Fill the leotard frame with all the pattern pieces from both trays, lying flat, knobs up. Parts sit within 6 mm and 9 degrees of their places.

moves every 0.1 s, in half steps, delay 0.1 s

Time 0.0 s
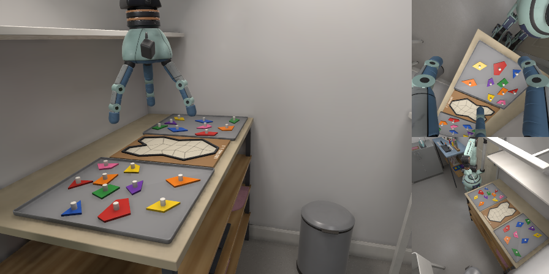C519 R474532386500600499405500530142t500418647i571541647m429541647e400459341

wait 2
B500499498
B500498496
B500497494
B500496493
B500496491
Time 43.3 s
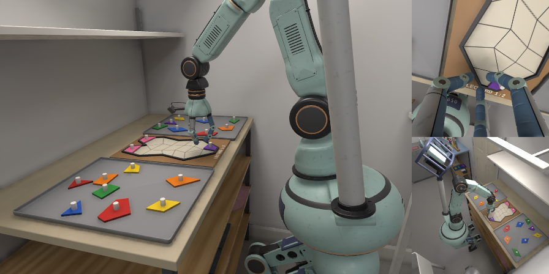C519 R492583483502600502543497590026t500478647i518510647m482511646e549462452

R439496400496496501500
R438498399496494501500
R438500399498494501500
R439502400498496501500
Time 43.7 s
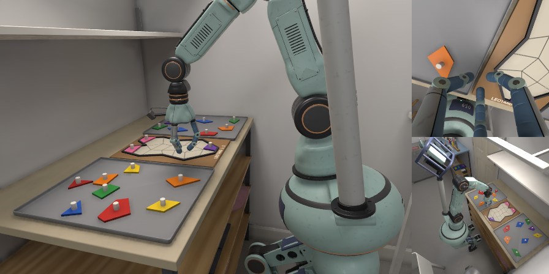C519 R477583458501600502539498592026t500478647i518510647m482511646e542465449

R441504402496496501500
R438504399496494501500
R438504401498494501500
R438506401498496501500
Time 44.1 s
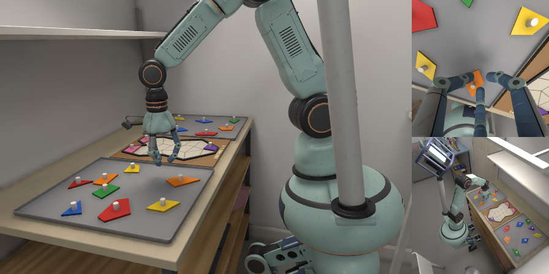C519 R465583439501600501536499593026t500478647i518510647m482511646e534468445

R441508402498496501500
R441510402497494502500
R440510404497494502500
R450510420
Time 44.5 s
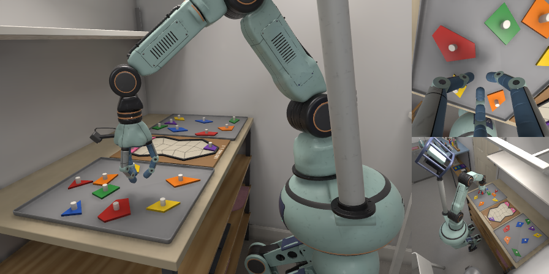C519 R450585415500600501532499595026t500478647i518510647m482511646e519477435

R462508438498498501500
R475504461498498501500
R487502480
R497502492
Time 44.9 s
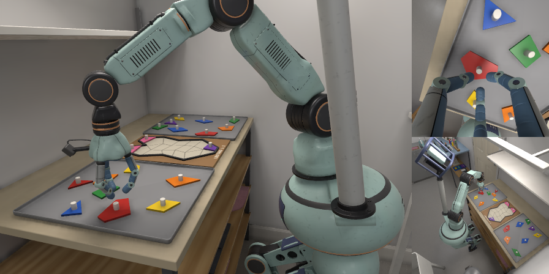C519 R442586403500600500530499595026t500478647i518510647m482511646e514482430

hold
hold
hold
hold
R497516502
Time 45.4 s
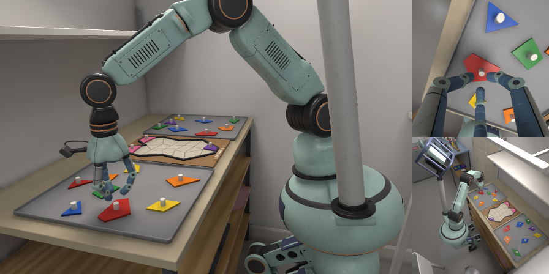C519 R442587402500600500530500595026t500478647i518510647m482511646e514482430

R497534505
R498536504
R498530501t500505500i495498500m504498500
R500520500
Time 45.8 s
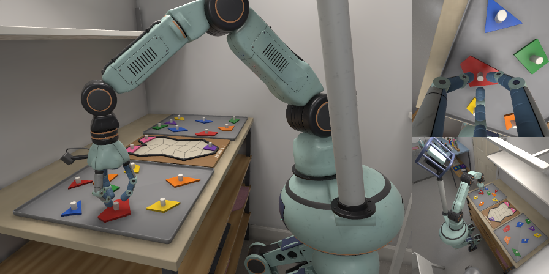C519 R442593403500600500530500595026t500478647i518510647m482511646e511485429

R500512500t500505500i495497500m504498500
Rt500505500i495497500m504498500
R500502500t500505500i495497500m504498500
Rt500505500i495497500m504498500
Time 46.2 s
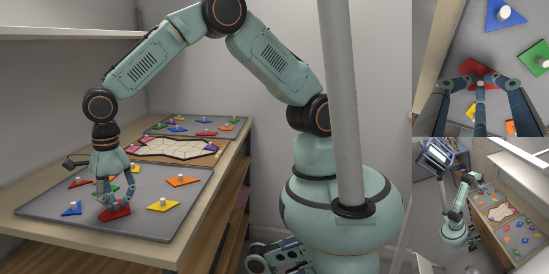C519 R442595403500600500530500595013t500485647i512507647m486508647e511485429

Rt500501500i499499500m504497500
R500496500t500505497i492495495m507496496
R500490500t500511494i485491490m514492491
R500476500t500512494i485491490
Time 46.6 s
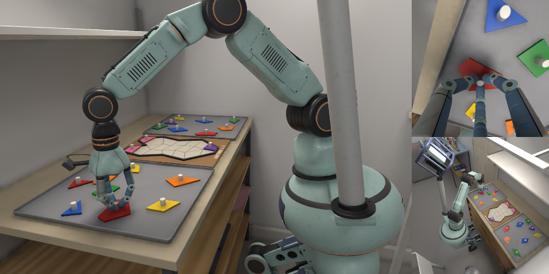C519 R442595403500600500530500595009t500487647i511506647m488507647e511485429

R500464500i486492491
R500458500
R500460500
R500474500
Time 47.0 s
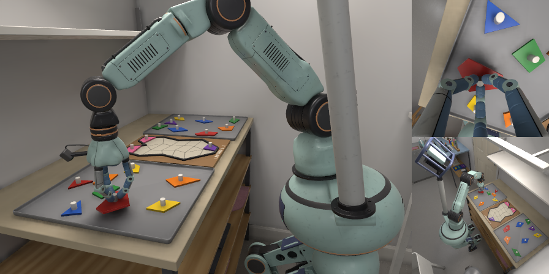C519 R442587403500600500530500595008t500488646i510506646m489507646e514482430

hold
hold
hold
B501498500
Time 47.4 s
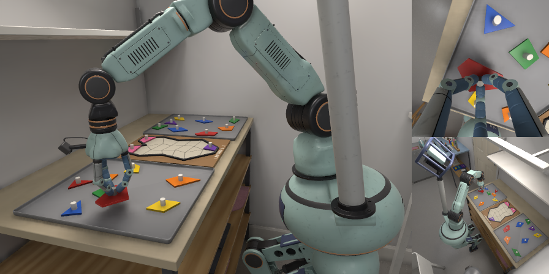C519 R442585403500600500530500595008t500488646i510506646m489507646e514482430

B503493500
B507485501
B511477502
B513472502
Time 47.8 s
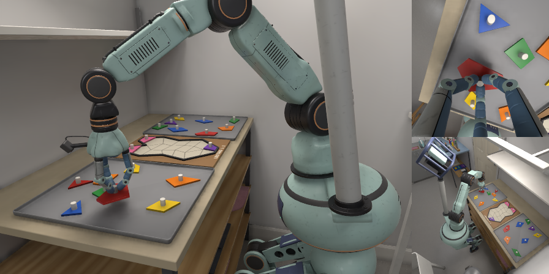C519 R441585409500600500530500595008t500488646i510506646m489507646e514482437

B514470502
B514470502
B513472502
B512475502
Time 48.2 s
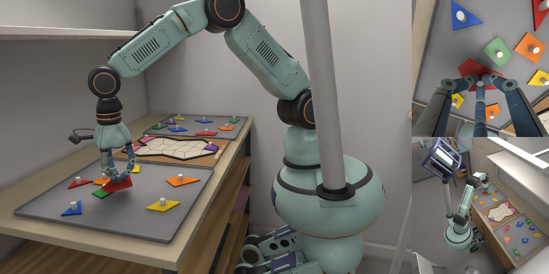C519 R439585421500600500530500596008t500488646i510506646m489507646e512482447

B509481501
B505489501
hold
R502500496
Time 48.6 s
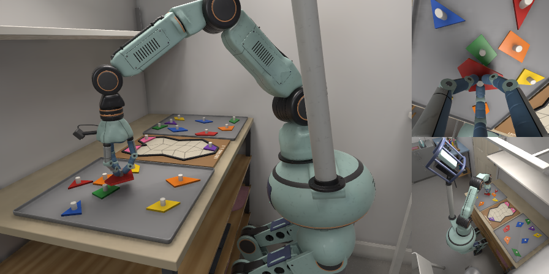C519 R438585429500600500529500596008t500488646i510506646m489507646e511482457

hold
hold
hold
R502494522499502498500
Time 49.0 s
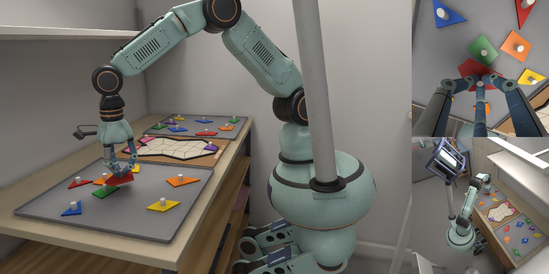C519 R438585428500600500529500596008t500488646i510506646m489507646e511482456

R503488546499504498500
R504488570498506497500t500511494m512492492
R506490589496506495500
R507492603496508495500
